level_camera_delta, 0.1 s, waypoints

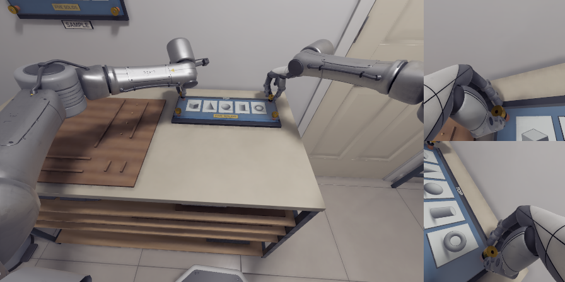R 256 453 664, 0 100 0, -51 0 86, 18, tips 16 33 134, 26 68 135, 6 68 136, -12 47 61. L -129 453 690, 0 100 0, 42 0 -91, 17, tips 15 -32 135, 25 -65 135, 6 -66 135, -11 -47 60. Base. Camera 510, 0 75 66, 100 0 0

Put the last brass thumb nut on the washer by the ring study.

R500502500500500500485t498508498i500496500m500496498r500500500 L499503499500501501486t496489497i499506498m501506498r500500500 B500500500
